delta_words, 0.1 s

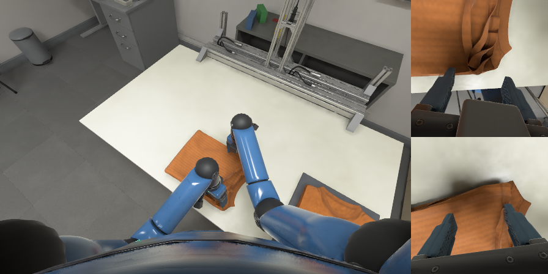R 147 790 400, 7 100 -6, 76 -9 -65, 74. L 40 784 204, 16 98 -13, 74 -21 -64, 75. Base. Head 0 58. Camera 858, 0 85 53, 100 0 0

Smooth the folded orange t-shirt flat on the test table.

R left 20 down 7 away 14 tipaway 1 tipleft 2 L left 2 down 5 near 1 tipaway 0 B500500500 E500500
